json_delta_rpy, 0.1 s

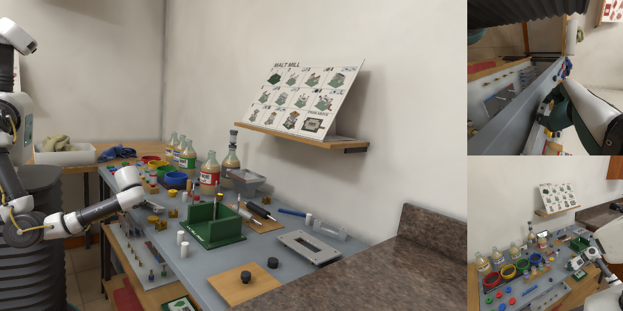R 472 -99 21, 60 40 -69, -56 83 0, 10, tips 15 29 124, 15 62 125, 7 45 63, -10 42 57, -22 41 51. Base. Camera 411 -1214 471, 35 91 -22, 94 -34 8

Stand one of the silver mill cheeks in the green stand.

{"arm": {"position": {"x": 0.0, "y": 0.6, "z": -0.1}, "rotation": {"roll": -0.5, "pitch": 1.3, "yaw": -1.7}, "grip": 0.00}}
